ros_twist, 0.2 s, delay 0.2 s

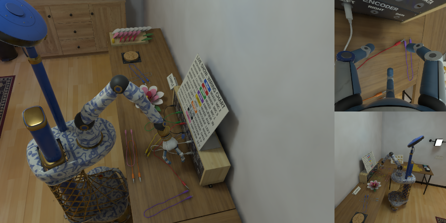R 462 -371 129, 18 -54 -82, -71 -65 27, 80, tips 0 -48 147, 42 24 147, -42 24 147. Base. Camera -65 -997 1430, 38 56 -74, 86 -52 5

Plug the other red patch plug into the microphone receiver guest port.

twist: {linear: {x: -0.007, y: -0.117, z: -0.127}, angular: {x: -0.02, y: 0.00, z: -0.15}}
gripper: {position: 0.080}
thumb: {thumb_x: 0.000, thumb_y: 0.000, thumb_z: 0.000}
index: {index_x: 0.000, index_y: 0.000, index_z: 0.000}
middle: {middle_x: 0.000, middle_y: 0.000, middle_z: 0.000}
cmd_vel: {linear: {x: 0.000, y: 0.000}, angular: {z: 0.00}}
